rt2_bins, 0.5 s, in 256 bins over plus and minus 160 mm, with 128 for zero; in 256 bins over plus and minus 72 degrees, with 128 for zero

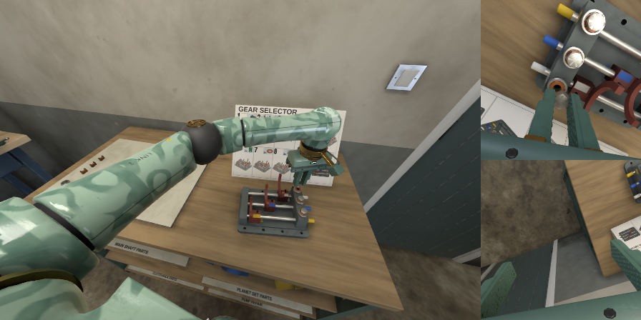R 516 -369 480, 0 0 -100, 0 100 0, 110. L 531 -27 122, -1 1 -100, -51 86 1, 16. Base. Camera 137 29 525, 70 27 -66, 36 -93 0

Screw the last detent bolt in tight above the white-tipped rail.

0 128 128 128 128 128 128 0 129 126 122 128 128 129 254 128 128 128
